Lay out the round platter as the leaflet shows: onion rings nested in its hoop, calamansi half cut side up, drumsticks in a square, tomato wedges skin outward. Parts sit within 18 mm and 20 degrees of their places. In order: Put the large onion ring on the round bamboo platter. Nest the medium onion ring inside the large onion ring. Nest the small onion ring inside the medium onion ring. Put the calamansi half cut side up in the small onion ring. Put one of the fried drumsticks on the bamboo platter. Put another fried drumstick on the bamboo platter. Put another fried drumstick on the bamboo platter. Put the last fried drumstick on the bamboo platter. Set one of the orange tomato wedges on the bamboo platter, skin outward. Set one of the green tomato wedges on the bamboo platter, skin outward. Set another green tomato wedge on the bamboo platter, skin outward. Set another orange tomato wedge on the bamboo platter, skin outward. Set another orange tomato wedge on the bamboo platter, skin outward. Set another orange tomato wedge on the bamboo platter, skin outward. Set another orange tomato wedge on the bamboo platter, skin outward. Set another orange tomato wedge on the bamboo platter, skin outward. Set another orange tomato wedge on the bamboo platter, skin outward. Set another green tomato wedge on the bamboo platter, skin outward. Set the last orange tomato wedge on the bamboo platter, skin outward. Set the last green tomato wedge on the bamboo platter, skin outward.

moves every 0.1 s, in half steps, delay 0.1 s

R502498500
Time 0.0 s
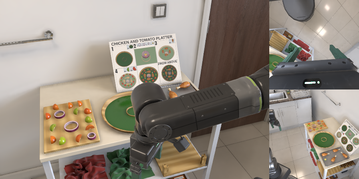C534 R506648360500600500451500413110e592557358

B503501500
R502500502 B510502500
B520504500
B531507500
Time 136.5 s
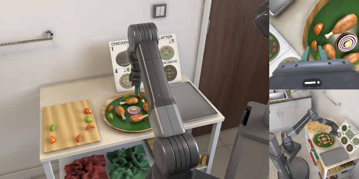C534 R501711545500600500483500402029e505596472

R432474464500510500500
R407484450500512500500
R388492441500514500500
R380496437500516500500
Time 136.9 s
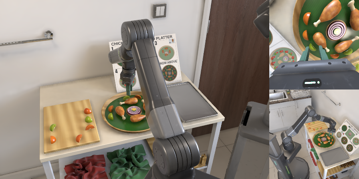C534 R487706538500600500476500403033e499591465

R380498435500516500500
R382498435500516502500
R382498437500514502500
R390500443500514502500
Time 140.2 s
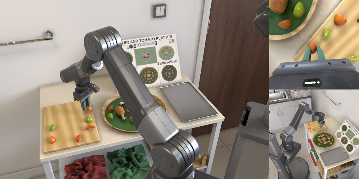C534 R435709509500600500453500412020e472591448

R568478464500488500500
R595486450500484500500
R615494441500482500500
R622496437500480500500
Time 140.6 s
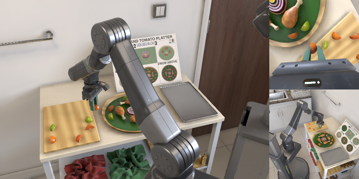C534 R449705503500600500461500408020e480582444

R622498437500480498500
R613506441500482498500
R599512448500484498500
R580518459500488498500
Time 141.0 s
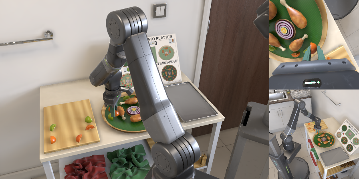C534 R474705490499600500474500403020e493572438

R562522468500490498500
R541522478500494500500
R527516484500496500500
R515508491
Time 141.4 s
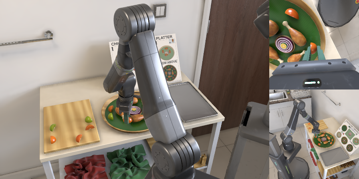C534 R488710484500600500482500402020e498571439

R508504496
hold
hold
hold
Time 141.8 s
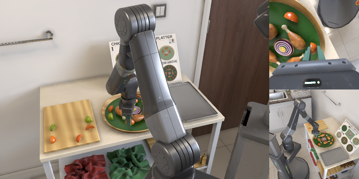C534 R490711483500600500482500402020e498571439

R500510498
R500522496
R500530496
R500528498500498500510
R500518498500498500509
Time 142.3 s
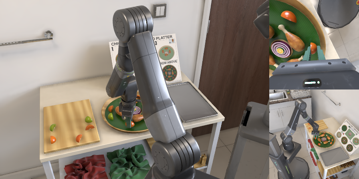C534 R490715482500600500482500402020e496573442

R500508500
hold
hold
hold
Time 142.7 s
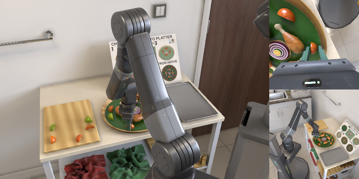C534 R490718483500600500483500401029e495575444

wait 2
R500476496
R498456496502502500500
R490450495502506500500
R477456491500510500504
R453466487500518500500
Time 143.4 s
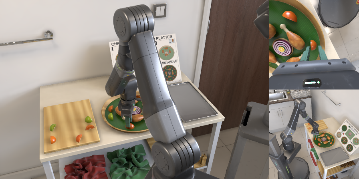C534 R489711482500600501481501402029e497571439

R427474482500526500500
R398484476500538500500
R380494469500546502500
R372498466500548502500
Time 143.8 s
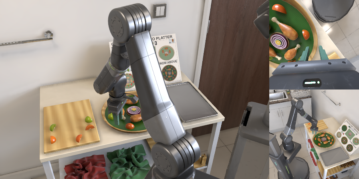C534 R474705479500600501463501407033e493569432

R370500468498548502500
R370500468498550502500
R370500468500550500500
R370498468500550500500
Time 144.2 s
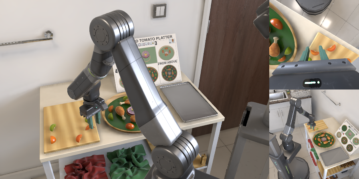C534 R447705471500600500432500426033e480573426

R372500468500550502500
R382502471500546502500
R396504474500540502500
R417504479500532502500
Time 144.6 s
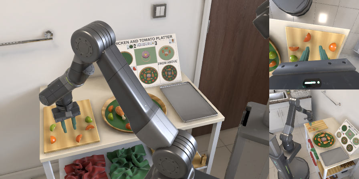C534 R420706464501600501411501455033e467580421

R437506484500524502500
R459506488498516502500
R473504492498510502500
R486502497500506502500
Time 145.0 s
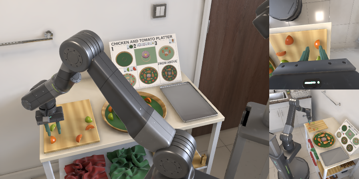C534 R405707461501600500404501473033e459585419

hold
R500498500
hold
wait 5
R502518502
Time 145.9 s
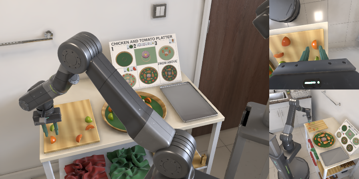C534 R403707460500600500403500475033e458586419

R502534502500498500500
R502538502
R500530500500500500484
R502518498
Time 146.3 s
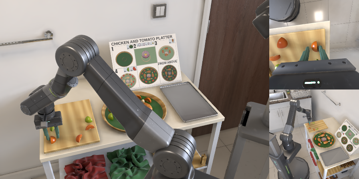C534 R403714461500600500403500475033e456589421

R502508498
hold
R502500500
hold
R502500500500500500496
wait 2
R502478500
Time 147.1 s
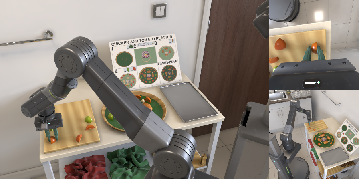C534 R403716460500600500403500475020e454591421

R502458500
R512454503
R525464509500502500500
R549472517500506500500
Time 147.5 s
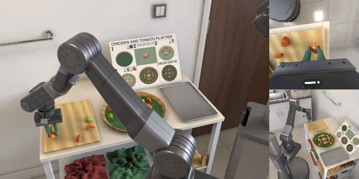C534 R404708461500600500403500475021e458587420

R574478526500508500500
R598486536500508500500
R617494543500510500500
R627498544500512500500
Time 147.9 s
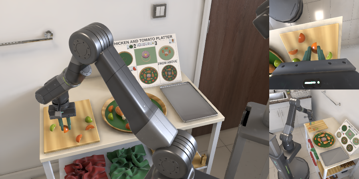C534 R421705468500600500402500481020e466580423

R629498544500514498500
R629498546500514498500
R627498546502512498500
R627498546502512500500
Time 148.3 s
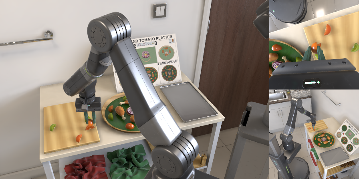C534 R448705478500600500400500490020e479574429

R627500544500512500500
R627500544500512498500
R627498546500512498500
R627498546502512498500
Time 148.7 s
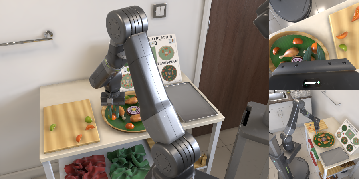C534 R475705488499600500400499499020e492572436

R627498546502512498500
R627500544500512498500
R625500545500512498500
R617506541502512498500
